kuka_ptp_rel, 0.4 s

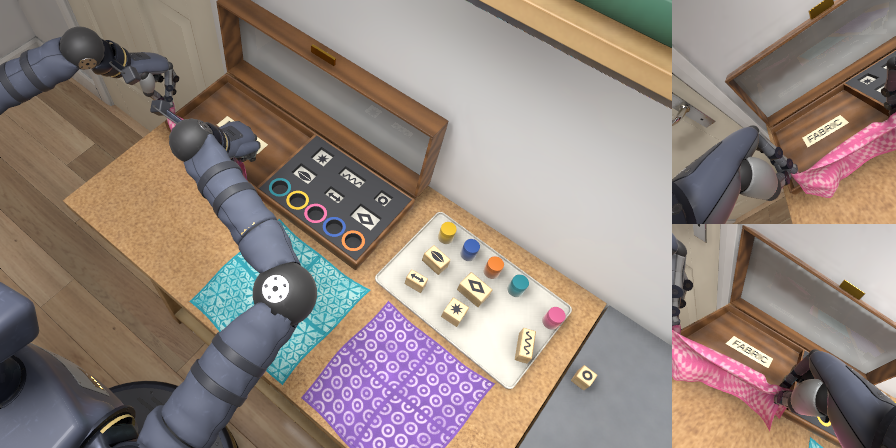R joints 110 9 -94 79 -104 77 -99, 609 65 107, 1 15 -99, 100 -9 -1, 0, tips 15 43 125, 16 59 126, 7 45 62, -11 43 56, -22 42 51. L joints 106 51 -85 85 86 -73 34, 633 260 130, -2 -13 -99, -100 9 1, 0, tips 13 -44 122, 26 -46 124, 6 -56 123, -10 -43 56, -22 -42 51. Torso joints 460. Base. Camera 123 -504 1081, 43 27 -86, 57 -82 2

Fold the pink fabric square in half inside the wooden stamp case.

R: PTP_REL {A1 -2.20, A2 -2.18, A3 -1.27, A4 -6.78, A5 -0.85, A6 -2.37, A7 -4.50}
R: GRIP(0.2)
L: PTP_REL {A1 -2.96, A2 -4.50, A3 -0.03, A4 -7.76, A5 -0.88, A6 2.88, A7 -3.38}
L: SET_thumb({thumb_x 0.3, thumb_y 0.7, thumb_z 1.0})
L: SET_index({index_x 1.2, index_y -1.4, index_z 1.1})
